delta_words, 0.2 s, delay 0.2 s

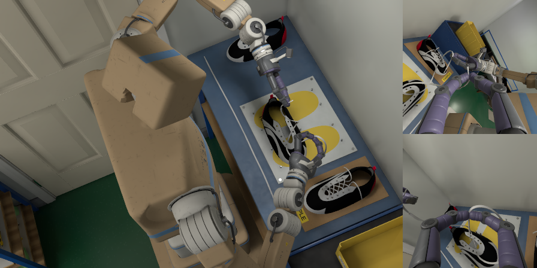R 174 1405 617, 40 18 90, 71 56 -43, 0, tips 0 -8 130, 0 5 131. L 89 1315 693, 37 34 -86, -35 -81 -47, 0, tips 0 5 147, 0 -7 148. Base. Camera 1660, -11 90 41, 99 12 0

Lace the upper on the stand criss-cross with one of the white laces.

R right 0t500506497i500491495 L left 46 down 79 near 65 tipnear 2 ccw 7t500487494i500521489 B500500500
